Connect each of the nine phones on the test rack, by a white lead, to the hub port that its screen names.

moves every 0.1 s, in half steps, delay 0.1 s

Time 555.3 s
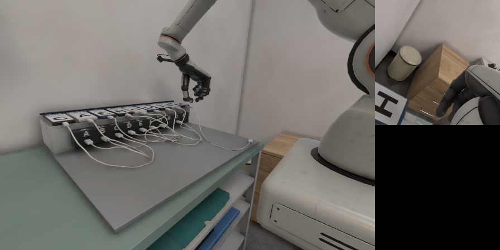C516 R512530463508600496580495560004t525549655i525586657m509561605r486557594l469556585e543424368

R547500448503534497500
R548498446503536497500
R551500444500536497500
R550504445500536497500
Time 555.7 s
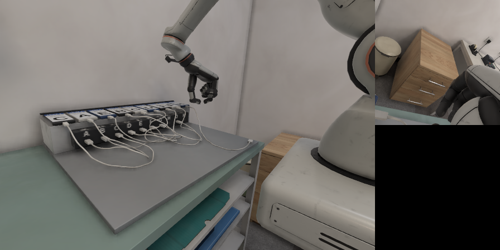C516 R521531453509600498591493541004t525549655i525586657m509561605r486557594l469556585e545421365

R550510445502536496500
R550516445500536494500
R547520445499536496500
R546520446500536497500
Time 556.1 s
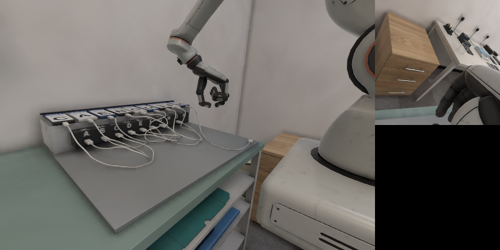C516 R533533440509599497599491511004t525549655i525586657m509561605r486557594l469556585e549419363

R547520445502536496500
R549520444500536494500
R549520444499536496500
R549520444499536496500
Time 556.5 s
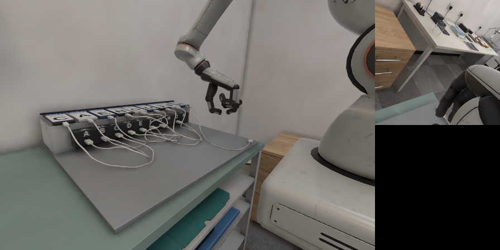C516 R543538428511599495598489485004t525549655i525586657m509561605r486557594l469556585e552417363

R547520445499536496500
R546520446499536496500
R546522446500536497500
R543522449500534497500
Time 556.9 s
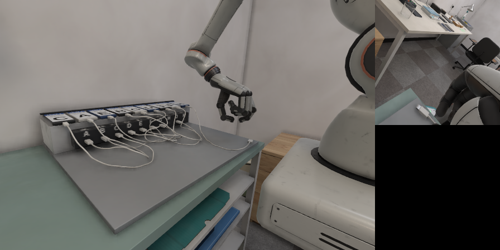C516 R553543416512599493590486458004t525549655i525586657m509561605r486557594l469556585e555416364

R530526459499534496500
R514530471497532497500
R502528484497524497500
R496518496499514499500
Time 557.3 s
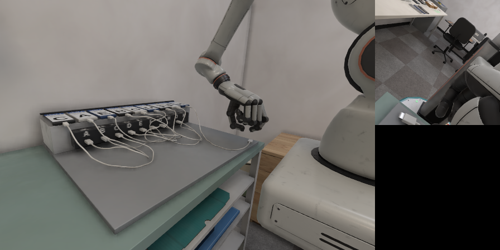C516 R558549408512599490577485438004t525549655i525586657m509561605r486557594l469556585e556418368

R496510498
R499502499500502500500
hold
hold
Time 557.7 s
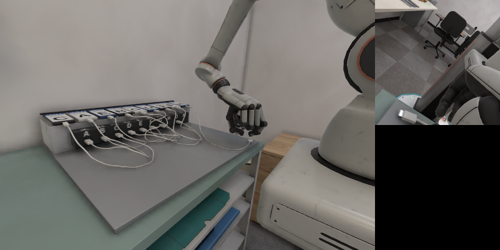C516 R557551408512599489574484434004t525549655i525586657m509561605r486557594l469556585e555420369

R506502500499492501500
R511506503499484501500
R517510506500476500500
R518516508500472500500
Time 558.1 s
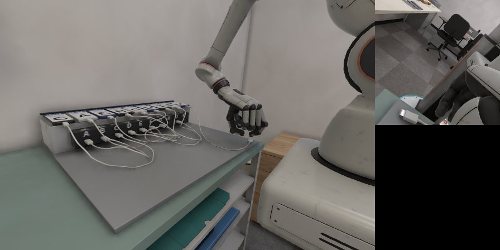C516 R558552408512599489577484439004t525549655i525586657m509561605r486557594l469556585e555419369

R514524506500478500500
R510530502501486499500
R506530500
R503524500501498501500
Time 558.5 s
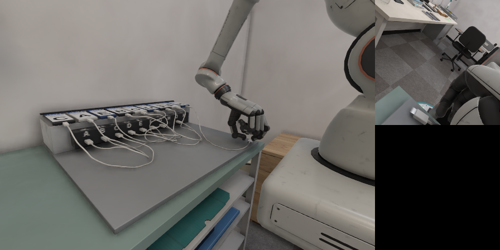C516 R561558409514599491586483453004t525549655i525586657m509561605r486557594l469556585e553421370

R501518499
R503514497t500499501
hold
Rt500498503i500497500
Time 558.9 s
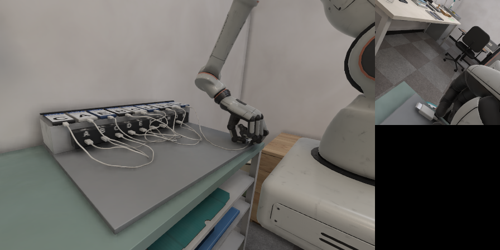C516 R561560410513599492587485453001t524551652i525586657m509561605r486557594l469556585e553421371

Rt500501503i501495500
hold
R504512496i501494499
R504512496t500502502i500494500
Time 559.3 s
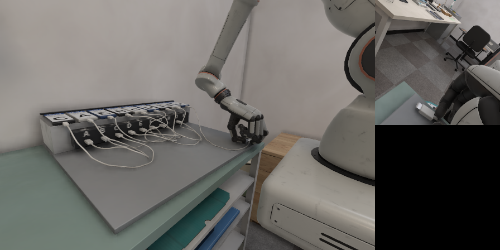C516 R560560410513599493587485453000t524552653i526583657m509561605r486557594l469556585e553421370

hold
Ri500495500
Rt501502502i501494500
hold
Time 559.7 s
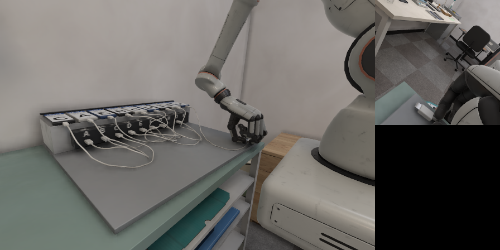C516 R561560410513599493587485453000t524552653i526579657m509561605r486557594l469556585e553421370

Rt501503501
Rt500503501
Rt500503501
Rt500503501
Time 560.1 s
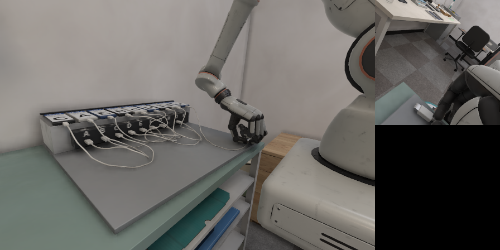C516 R561560410514599493587485453000t524554654i526578657m509561605r486557594l469556585e553421370

Rt500503501
Rt500503501
Rt500503501
Rt500503501i500499500
Rt500503501
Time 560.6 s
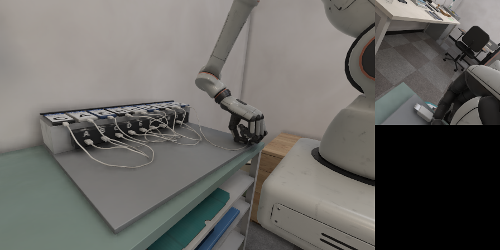C516 R561560410514599493587484453000t524557654i526578657m509561605r486557594l469556585e553421370

Rt500503501
Ri500499500
Rt500503501i500499500
hold
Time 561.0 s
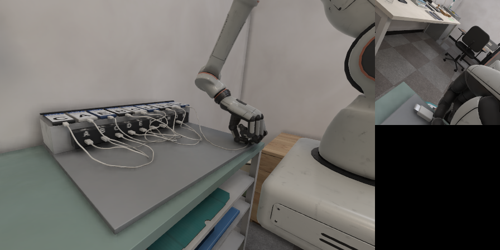C516 R561560410514599493587484453000t524560654i526579657m509562605r486557594l469556585e553422370

Ri500499500
Rt500503501i500499500
hold
Rt500501499i500496498r500500499
Rt501501499m500500498r500500498l501500498
Rm500500497r500500497l501500497
Rm500500496r500501497
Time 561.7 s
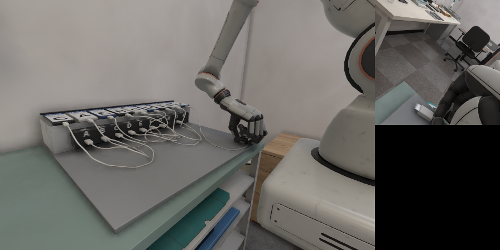C516 R561561410514599493587484453000t524560653i526579656m509562604r486557592l470556583e553422371

Rr500501497l500500498
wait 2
R504508496
R504500496
R504490496
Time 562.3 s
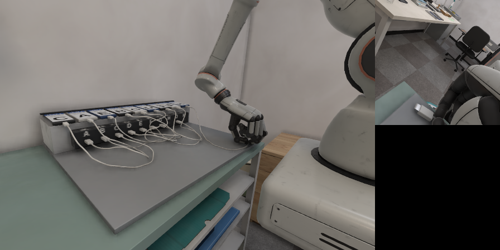C516 R561561410514599493587485453000t524560653i526579656m509562601r486558590l470556581e553422371

R503480497m500500499
R503472497
R504466496r500500499l501500499
R504466496t500503499i500497499m500500498r500500498l501501498
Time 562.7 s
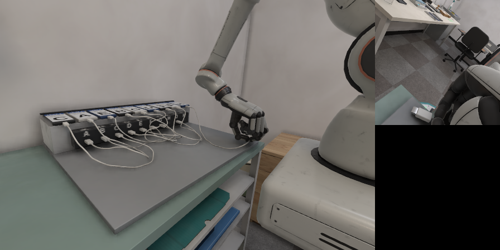C516 R561556409513599492587484453000t525560654i526578656m509562600r486558589l470556581e555418367

R503478497i501496498m500501497r500501497l500501497
Rt501504498m500501496r500501497
Rt501505498i501495498r499501497l500501498
Rt501506497i501494497m500500497r499501497l501501498
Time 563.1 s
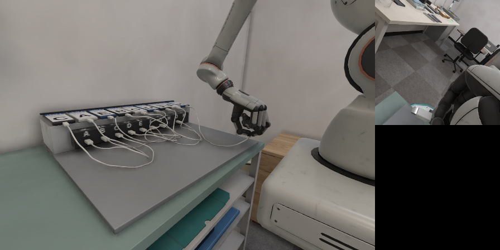C516 R562552409513599492587484453000t525560654i526578656m509563597r486559586l469557578e556417366

Rm500500497r499501497l501501497
Rt501507496i501493496m500500496r500501497l500501497
R500496497500498500500m500501496r500501497l500501497
R500490494500494500500t501508496i501492496m500501497r500501497
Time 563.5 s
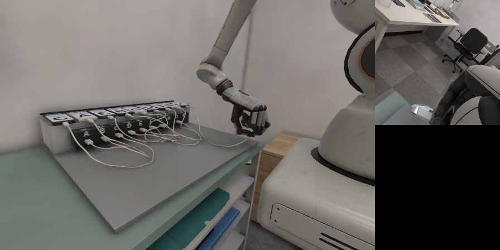C516 R562552409514599492587484453000t525560654i526578656m509563593r486559583l469559575e556417366

R493482493500488500500m500501498r500501497
R482478492501480501500m500500498r500501498l500500499
R468480495501472501500t501509495i502491495
R453484500501466501500t501511494i502490494
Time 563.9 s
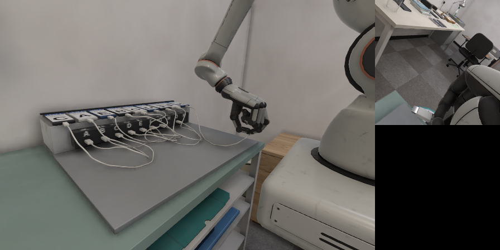C516 R559548408514599494592485464000t525560654i526577656m509564590r486560580l469559573e555414360

R442490508500464503500i502489494
R433496513500464503500m500500501l501500500
R429500517500464503500t502512493i503488493r500500501l501500501
R427500516501464504500t502513493
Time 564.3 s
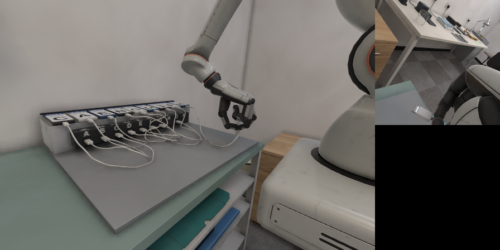C516 R548547410514599497598486486000t525560654i526577656m510564589r486561580l468559573e552414356

R430498516501464504500i503487493
R430500516500464506500t501514492i501487492m500500501
R430500519500464506500t501515492i501486492
R430498516498464504500t501515491i501485491
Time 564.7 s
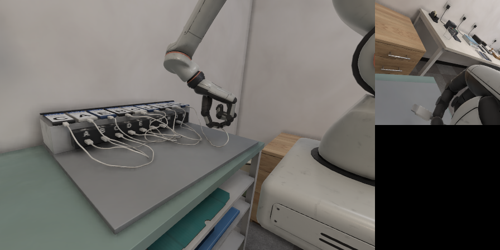C516 R529547415512599501598488517000t526560654i527577656m509564590r486560581l469559574e545416353

R431498518500464503500t502516491
R434502520501464504500i499484490
R436506525500464506500t499517490m500500499
R440508529500466506500t499514492i498487492
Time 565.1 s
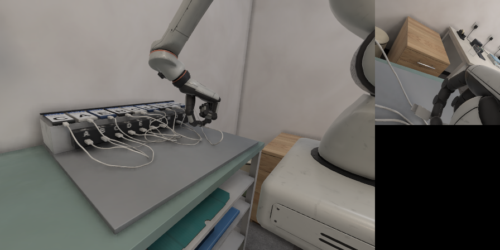C516 R516547419510599503591489540000t528560655i531577657m509564591r486560581l469559574e541417352

R444512533500468506500t500511494i499489494m500500501
R448516535498474504500t500510495i499490495m500499502r500499501l501499501
R455514531500484503500
R459512527501490504500t502511494i502489494m500500502r500499502l501499502
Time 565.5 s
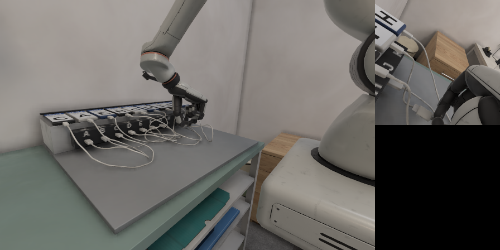C516 R501551426508600503578492562000t524560655i526577657m510563592r486560581l469558574e535421355

R470508520t502512493i502488493
R481504512t502513493l501500500
R491502505501500501500i503487493m500500499r499501499
R497500503t502511494i502489494m500500498r499501497l500501498
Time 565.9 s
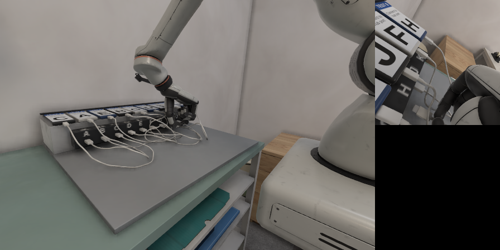C516 R495552430506600504577493564000t524560655i526577657m510563593r486559583l469558575e533424356

Rt502509495i502491495m500501497l500501498
Rt501509495r500501497l500501498
Rm500501498
Rr500501499
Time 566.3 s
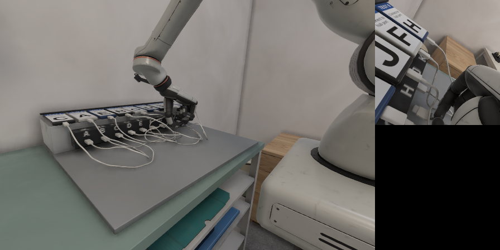C516 R495553431506600504577493564000t524560655i526577657m510564590r486560580l469559573e533424356

hold
R501498499498498504500
R503498500497498508500
R504496502494496514500
R506498503491494520500
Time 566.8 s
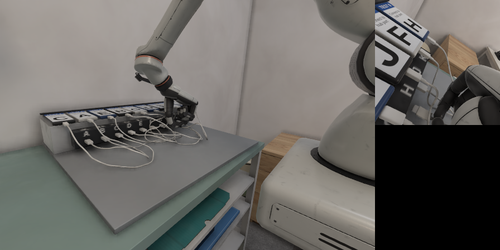C516 R494553431502600503576497565000t524560655i527577657m510564589r486561580l469559573e535422356

R506498503488492522500i502490495
R506498503486492524500t502512493i502488493
R504496504486492524500t502514492i502487492
R506496503488492522500t502516491i502485491
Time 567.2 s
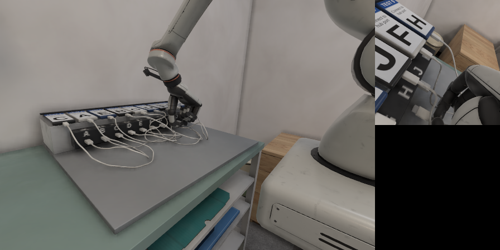C516 R494553431486599493571515569000t524560655i526577657m510564589r486561580l469559573e543418356

R504496502491494517500t503517490i504483490
R503496500494496511500t503519489i504482489
Rt503517490i504483490
Rt502513493i503487493m500500499r500501498l500501499
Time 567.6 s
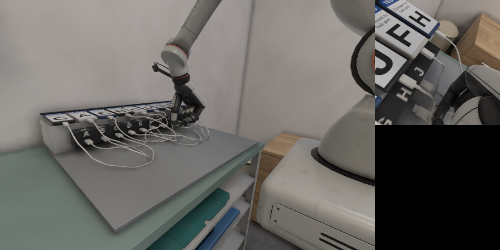C516 R494552431476596487566526570000t524561655i526577657m510564589r486561580l469559573e547416356

Rt502509495i502491495m500500498
Rm500500499r500501499
hold
Rm500500501
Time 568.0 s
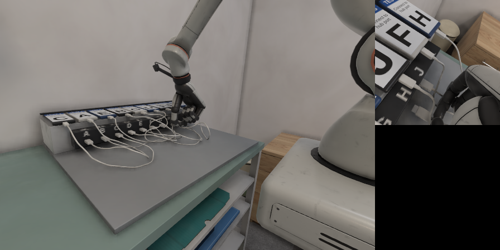C516 R494552431476596487566527570000t525560655i527577657m510564588r486562578l468560571e547416356

R501498501
R500498506l501499501
R500498508
R497500508
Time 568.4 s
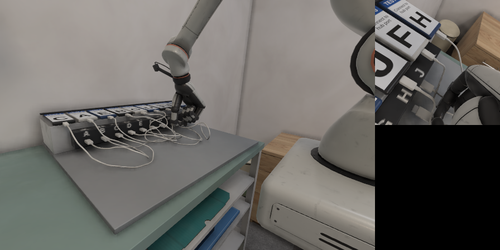C516 R494552432476596487566527570000t525560655i527577657m510564588r486562579l469559572e547416357

R494500505
R494498505
R494496505
R496498504499502501500
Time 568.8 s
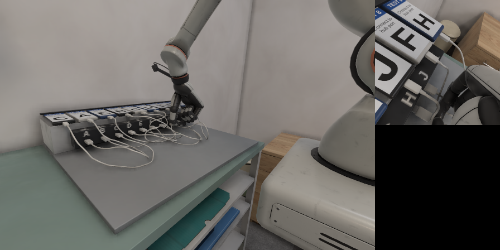C516 R492552434476596487566527570000t525560655i527577657m510564588r486562579l469559572e546417358

R496498504496502501500
R494496508r499500500
R491496508499500501500t502512493i502489493
R490498510t502514492i502487492
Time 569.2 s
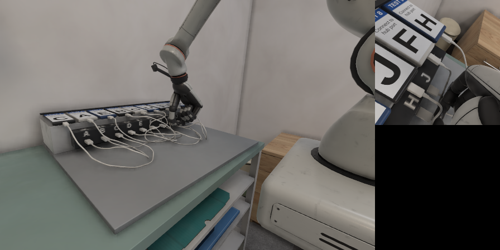C516 R491552434475596485567528569000t524560655i526577657m510564588r486562579l469559572e545418359

R487496512t503516491i503485491
R487496512t503517490i503483490
R487494512t504519488i504481488
R490496510t503520488
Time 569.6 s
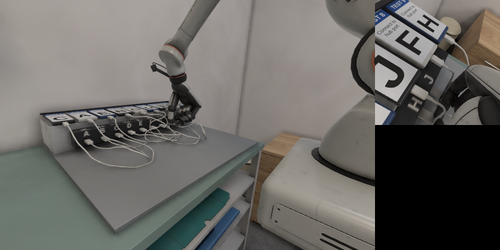C516 R490552435475596484567529568000t525560655i528577657m510564588r485561579l468559572e544419360

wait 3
R491496508
R490496510
R488496511
hold
R487494512
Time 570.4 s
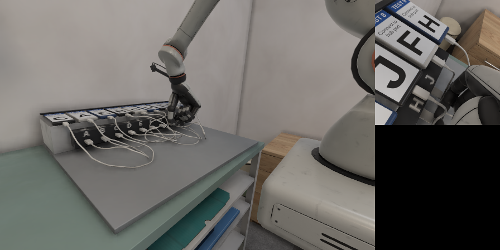C516 R490553436475596484567529568000t523561655i526577657m510564588r485561579l468559572e544419360

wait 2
R493494507
R496494504
Rt503513491i503487491m500499504r500499502l501499502
R496496504t502499497i501498496m499499508r500498505l501498505
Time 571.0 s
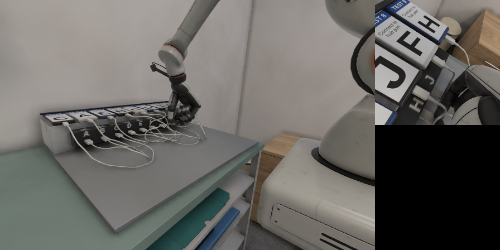C516 R490552436475596485567529569000t523561656i526577657m510564588r485561579l468559572e544419360

R496496504500498500500t501489499i499506499m499498514r501496511l502496508
Rt500488500i498508500m499499512r500498507l501497509
Rt500488501i498509501m500498506
Rt500492501i498507502m500500503r500500503l500501504
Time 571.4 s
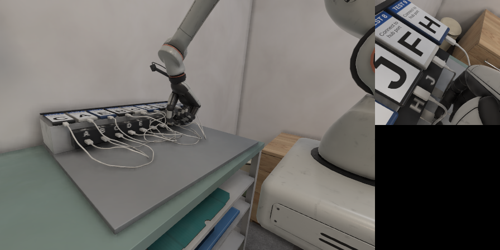C516 R489552436475596484567529569000t524551654i526581656m509562603r486558589l470555582e544419360

Ri499506501m500500502l501500502
Rt501497500r500500503
Rt501499500i499505501r500500503
Rt501500500i499504502
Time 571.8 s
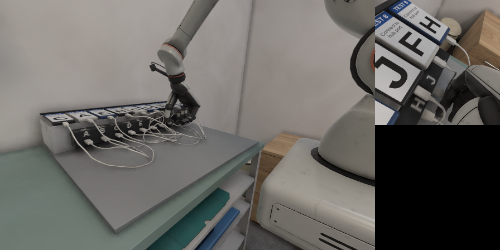C516 R489552436475596485567529569007t524545655i525585656m509562605r486558592l470555584e544419360

R500496503t501501500r500499502
R501492501t500502500i499503502
R503484500t500502500i499502501
R506476497
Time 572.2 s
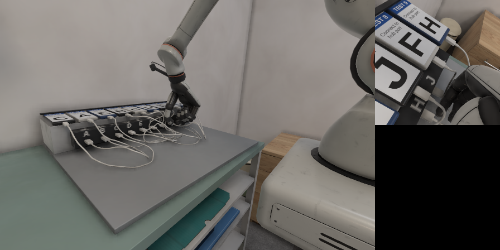C516 R490551436475596485567529569006t525547654i525587657m509562605r486557594l470555584e545418359

R513468491t500501500i499500500
R520466484i500498499
R523474478501500499500t500501500i500497499
R524484472502500496500
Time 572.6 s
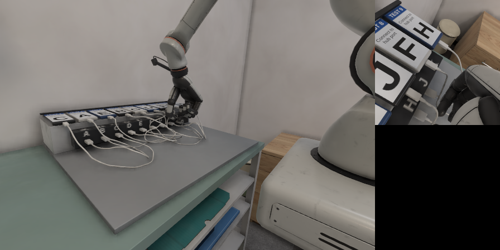C516 R492545434475596485566528569005t524548654i525587657m509562605r486557594l470555584e549414355

R531484454505498490500i500498499
R539476439507498488500
R534472425509498486500
R517474418508498485500i500499500
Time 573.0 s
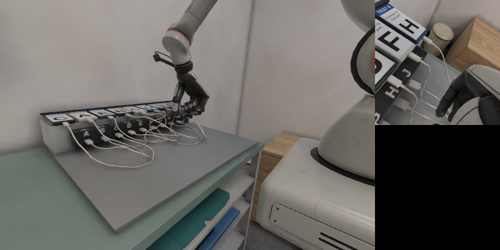C516 R500541423481598489567521571003t525549654i525585657m509561605r486557594l470555584e554409345

R491476420508498485500
R467478430508498485500
R441480451508496485500
R422484475508496485500
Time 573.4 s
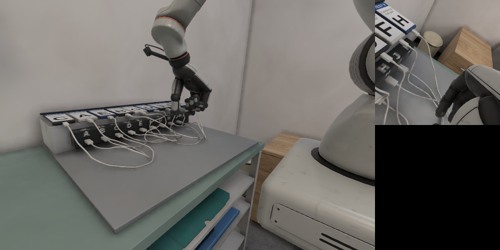C516 R496536407492600496568508573003t524549654i525585657m509561605r486557594l470555584e551408339

R418496492506498486500
R425508496507498488500
R446516498506498492500
R469518499503498494500
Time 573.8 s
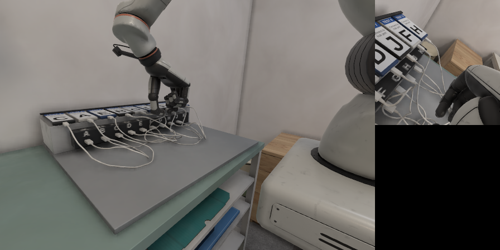C516 R480535406503600503567496574003t524549654i525585657m509561605r486557594l470555584e537415341

R489512500
hold
R503498500
hold
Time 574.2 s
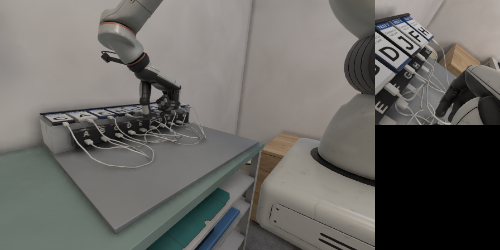C516 R478538406505600503566494575003t524549654i525585657m509561605r486557594l470555584e535417341

hold
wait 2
R503498503
Ri501499500
R503498500
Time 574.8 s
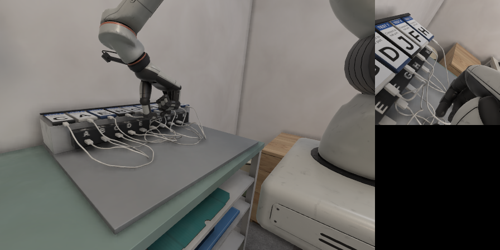C516 R478538406505600503566495575003t524549654i525585657m509561605r486557594l470555584e535417342

hold
Ri499500500
R502498493
R501498477
